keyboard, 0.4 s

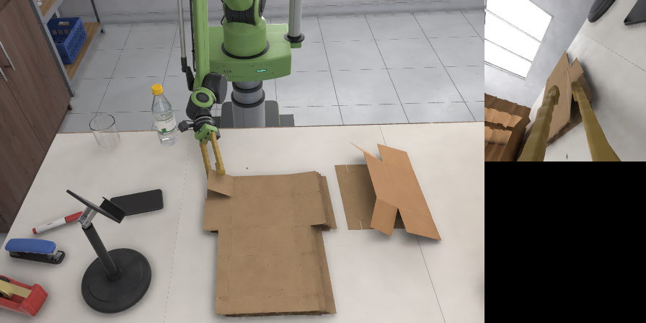R -118 863 787, 23 21 -95, -68 73 0, 24. Camera 917, -3 72 69, 100 5 0

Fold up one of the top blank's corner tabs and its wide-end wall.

> d4 r5 j6 x24
